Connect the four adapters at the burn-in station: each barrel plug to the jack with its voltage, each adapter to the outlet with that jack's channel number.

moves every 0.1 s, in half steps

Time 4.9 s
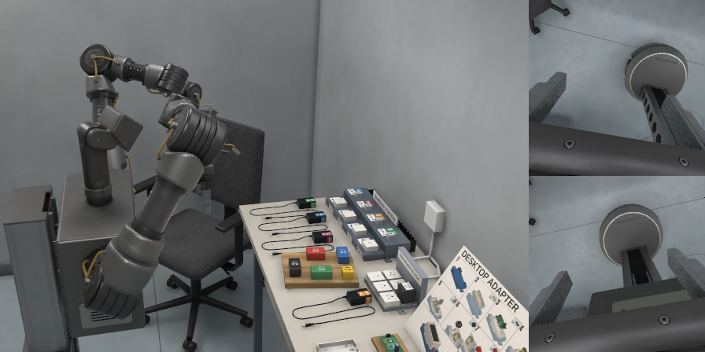C526 R461692607500600500523500403110e465618541 L441701700500600500523500403110e377625703

hold
R509504482500504500500
R521508456500512500500
R536514427500520500500
R544516407500524500500
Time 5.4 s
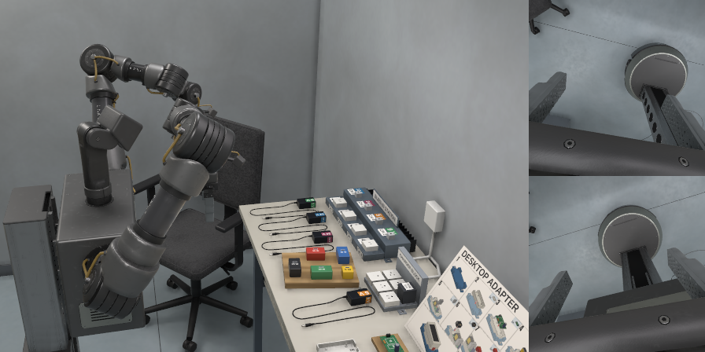C526 R465694597500600500513500401110e469619534 L441701700500600500523500403110e377625703

R547518397500526500500
R543520395500528500500
R541520398500528500500
R538518398500528500500
R536518394499528502500
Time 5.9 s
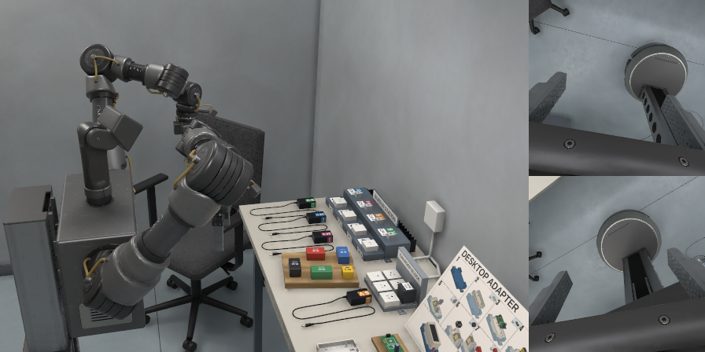C526 R476699571500600501490501401110e478624509 L441701700500600500523500403110e376625703

R533520392497528500500e501522397
R532520390498526499500e480512399
R527518392498526499500e470510398
R525518393500528500500e473520401
R523520392500528500500e473528404
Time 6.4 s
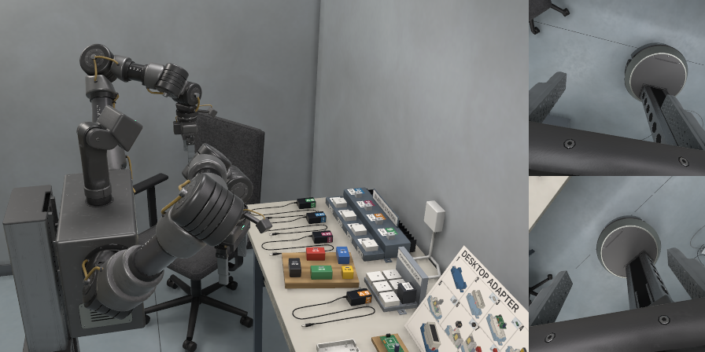C526 R483704544500600501466501406110e475629482 L441701700500600500523500403110e377625703

R521520390498528499500e461524407
R517520389497528500500e457528411
R513518391498528499500e458534417
R511516397498526499500e453530423
R510514412498522499500e459526438
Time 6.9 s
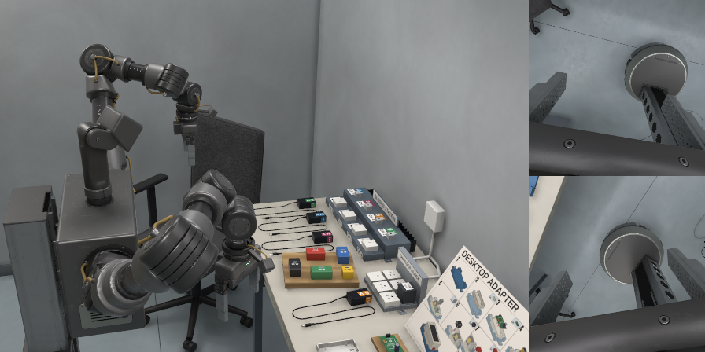C526 R487709517500600501445501417110e465637460 L441701700500600500523500403110e377625703

R505512431499516502500e473526454 L500500500
R505506458499510502500
R503502482
hold
R500500500498500499500
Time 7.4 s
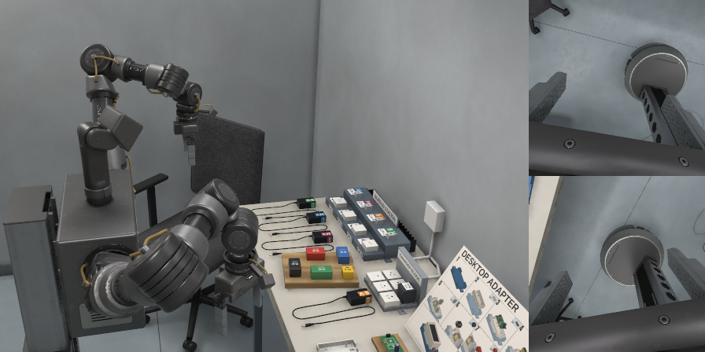C526 R488710510499600500440500420110e461641453 L441701700500600500523500403110e377625703

hold
R500498500
R500490500e499490502 L500490500e500492500
R500478500e497478500 L500478500e500478500
R500464500e500464500 L500464500e500464500
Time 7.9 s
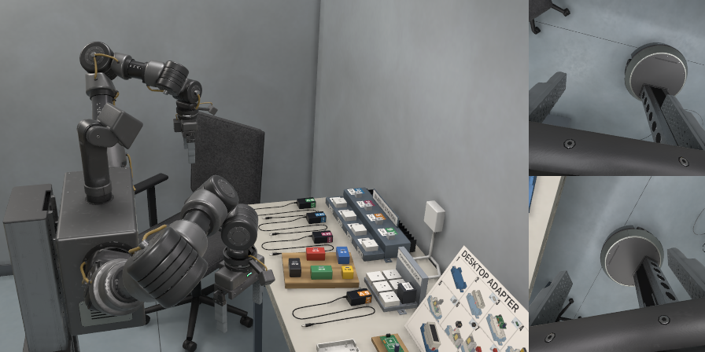C526 R488707510500600500440500420110e461639453 L441698700500600500523500403110e377623703

R500452500e499454502 L498452499e500454497
R500442500e496448502 L500442500e498448493
R500446500e497452500 L500446500e499450494
R500452500e500454500 L500452500e500454500
R500458500e501456498 L500458500e500456503
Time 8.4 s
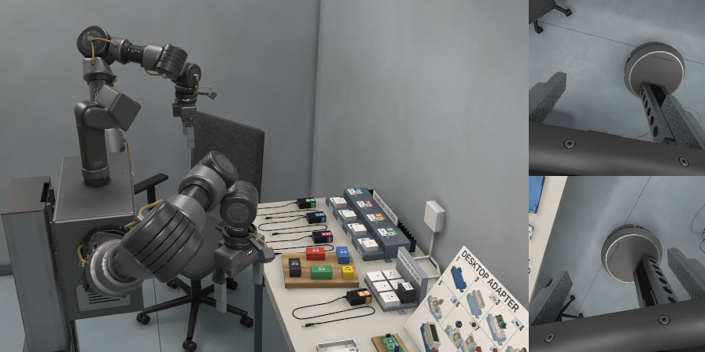C526 R488694510500600500440500420110e460627453 L441685700500600500523500403110e376611702

R500454500e500454500 L500454500e500454500
R500454500e500456500 L500456500e500454500
R498456499e500456500 L500456500e500456500
R498458499e500456500 L500458500e502456501
R500456500e500456500 L500456500e500456500
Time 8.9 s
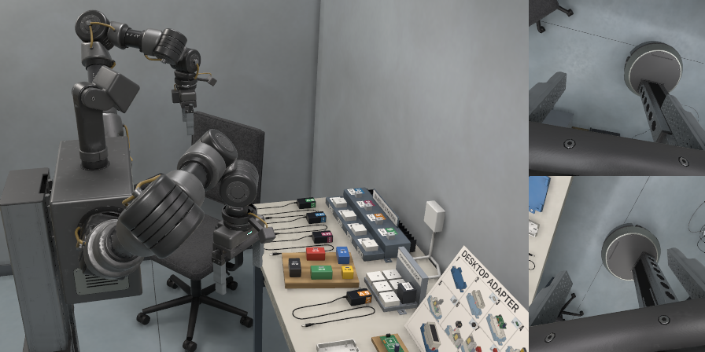C526 R488683510500600500440500420110e460616453 L441674700500600500523500403110e376600702

R500456500e500456500 L500456500e500456500
R500462500e501458498 L500462500e500458503
R500472500e504464498 L500470500e501464508
R500484500e504478498 Le501480508
L500496500
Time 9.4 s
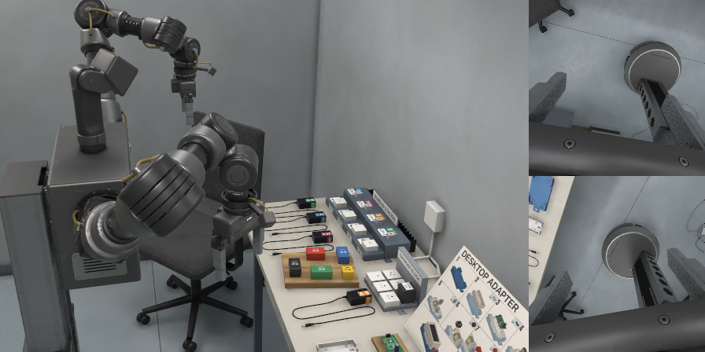C526 R488676509500600500440500420110e461606453 L441667700500600500523500403110e377591703

hold
hold
hold
hold
B500500505
B500500515
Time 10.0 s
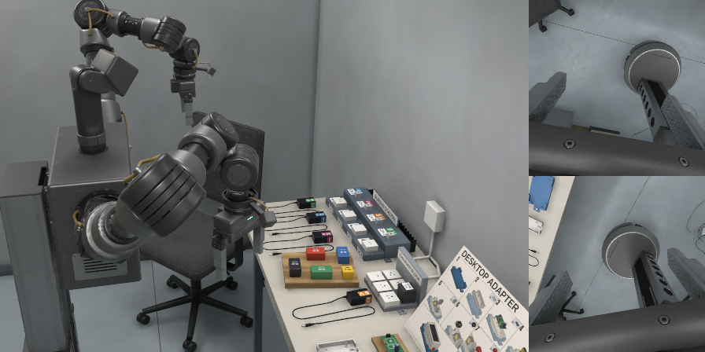C526 R489676510500600500441500419110e461607453 L440667700500600500524500403110e376591703

B500500528
R499500504 L498500503 B500500540
B500500550
B500500559
R500498503 B500500566
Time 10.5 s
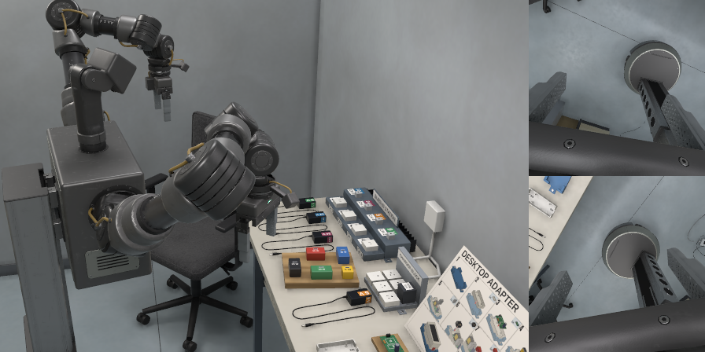C526 R498676529500600500456500410110e480607466 L417667708500600500540500408110e356591700

L497500500 B500500572
B500500576
B500500577
B500500578
B500500576
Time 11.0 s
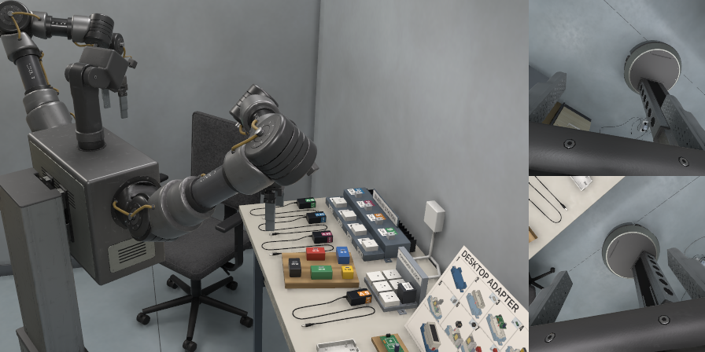C526 R507676563500600500483500401110e507606497 L379667711500600500564500424110e323591686

R500500500 B500500570
B500500564
B500500555
L502498499 B500500545
R501500498 B500500534
